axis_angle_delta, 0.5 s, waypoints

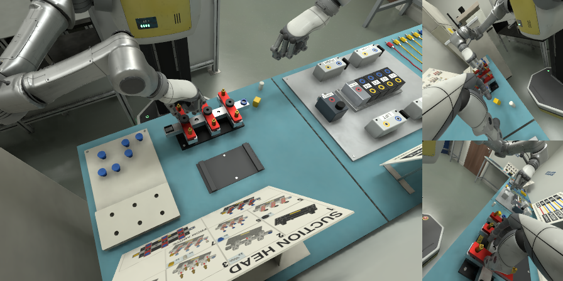R 477 12 91, 1 0 -100, -17 99 -1, 31, tips 15 28 134, 26 75 136, 6 76 135, -11 43 71. L 392 355 152, 0 0 -100, -18 98 0, 28, tips 15 -20 122, 16 -82 123, 7 -47 80, -11 -43 71. Base. Camera 911 -21 642, -50 13 -86, 25 97 0

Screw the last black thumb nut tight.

right position: 2.2 -0.8 0.1; rotation: 0.22 0.95 -0.21 0.2; gripper: 3.3; thumb: -0.1 -0.2 0.0; index: 0.0 0.0 0.0; middle: 0.0 0.0 0.0; ring: 0.0 0.0 0.0
left position: 0.1 -0.1 0.0; rotation: 0.90 0.43 0.03 0.1; gripper: 2.8; thumb: 0.0 0.1 0.0; index: 0.0 0.0 0.0; middle: 0.0 0.0 0.0; ring: 0.0 0.0 0.0
base: 0.0 0.0 0.0
